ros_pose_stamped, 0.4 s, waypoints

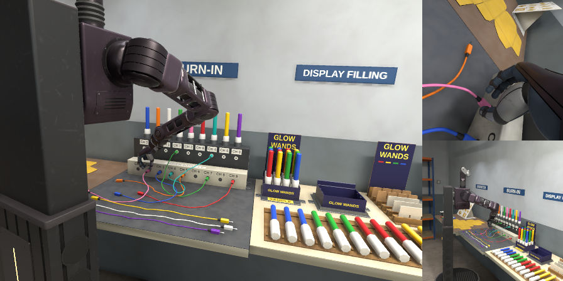R 421 148 63, 23 5 -97, -21 98 0, 22, tips 12 22 104, 20 57 105, 5 56 105, -8 34 54, -18 33 48. Base. Camera -379 -569 421, 88 43 -20, 45 -89 5
pose: {position: {x: 0.4209, y: 0.1482, z: 0.0634}, orientation: {x: -0.106, y: 0.987, z: 0.012, w: 0.119}}
gripper: {position: 0.0216}
thumb: {thumb_x: 0.0123, thumb_y: 0.0224, thumb_z: 0.1042}
index: {index_x: 0.0196, index_y: 0.0570, index_z: 0.1046}
middle: {middle_x: 0.0048, middle_y: 0.0563, middle_z: 0.1049}
ring: {ring_x: -0.0084, ring_y: 0.0339, ring_z: 0.0537}
little: {little_x: -0.0181, little_y: 0.0331, little_z: 0.0482}
base: {forward: 0.0000, left: 0.0000, turn_left: 0.000}

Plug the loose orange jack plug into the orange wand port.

pose: {position: {x: 0.3822, y: 0.1451, z: 0.1075}, orientation: {x: 0.124, y: 0.991, z: 0.022, w: 0.051}}
gripper: {position: 0.0191}
thumb: {thumb_x: 0.0125, thumb_y: 0.0230, thumb_z: 0.1044}
index: {index_x: 0.0196, index_y: 0.0549, index_z: 0.1055}
middle: {middle_x: 0.0049, middle_y: 0.0559, middle_z: 0.1048}
ring: {ring_x: -0.0084, ring_y: 0.0339, ring_z: 0.0548}
little: {little_x: -0.0181, little_y: 0.0331, little_z: 0.0494}
base: {forward: -0.0004, left: 0.0000, turn_left: 0.000}
